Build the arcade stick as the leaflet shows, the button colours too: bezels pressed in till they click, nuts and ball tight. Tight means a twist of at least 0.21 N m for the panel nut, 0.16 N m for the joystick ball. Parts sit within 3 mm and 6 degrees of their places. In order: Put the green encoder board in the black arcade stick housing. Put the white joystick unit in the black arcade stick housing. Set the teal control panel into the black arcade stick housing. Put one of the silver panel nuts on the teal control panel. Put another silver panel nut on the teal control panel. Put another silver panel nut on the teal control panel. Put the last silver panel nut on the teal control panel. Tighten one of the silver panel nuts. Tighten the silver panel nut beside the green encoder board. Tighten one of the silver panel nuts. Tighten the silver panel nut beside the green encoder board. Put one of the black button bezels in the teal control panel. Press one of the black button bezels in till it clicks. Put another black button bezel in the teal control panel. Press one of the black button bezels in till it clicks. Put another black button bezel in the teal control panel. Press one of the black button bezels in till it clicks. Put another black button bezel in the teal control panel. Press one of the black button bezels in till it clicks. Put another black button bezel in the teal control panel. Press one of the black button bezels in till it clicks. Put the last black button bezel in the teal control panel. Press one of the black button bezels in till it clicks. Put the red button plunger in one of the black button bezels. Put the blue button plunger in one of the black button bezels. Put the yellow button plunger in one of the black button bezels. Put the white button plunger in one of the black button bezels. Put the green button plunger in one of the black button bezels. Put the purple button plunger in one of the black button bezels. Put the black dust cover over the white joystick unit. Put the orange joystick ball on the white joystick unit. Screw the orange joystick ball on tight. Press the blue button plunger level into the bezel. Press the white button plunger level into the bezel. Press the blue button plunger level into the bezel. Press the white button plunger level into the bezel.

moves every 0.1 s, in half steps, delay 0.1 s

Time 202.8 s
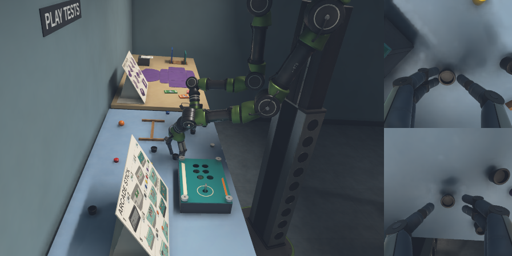C527 R511693630500600500475500597052t500465645i512534647m488534647e589616628 L491700561500600500425500566030t500524645i512476646m488478647e582612533

Lt500496500i500504500m500505500
Lt500501500i500504500m500500499
Li500504500m500500499
Lt500497499i500501500m500503499
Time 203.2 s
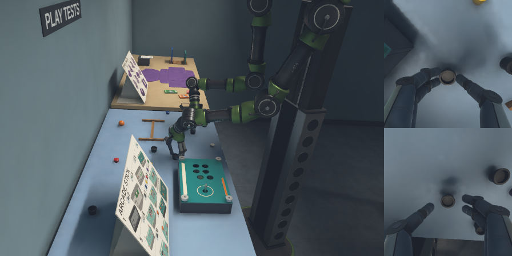C527 R511693630500600500475500597052t500465645i512534647m488534647e589616628 L491700561500600500425500566028t500524645i512480646m488479646e582612533

Lt500491498i500503499m500507499
Lt500490498
Li500505498m500507498
Lt500492497i500506498m500508497
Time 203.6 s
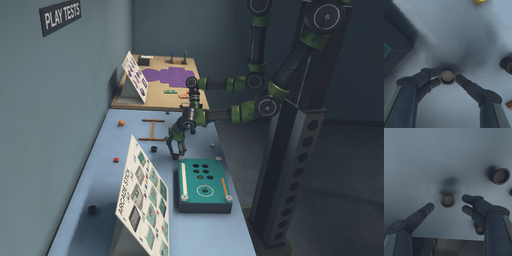C527 R511693630500600500475500597052t500465645i512534647m488534647e589616628 L491700561500600500425500566025t500522645i512479646m488480647e582612533

hold
hold
L502482501t500492498m500508498
L503464500
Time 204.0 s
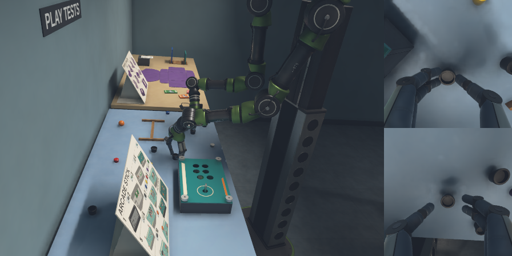C527 R511693630500600500475500597052t500465645i512534647m488534647e589616628 L491699561500600500425500566025t500522645i512480646m488480646e582612533

L506438492
L515420478
L527408453
L542408428t500491497i500506498m500509497
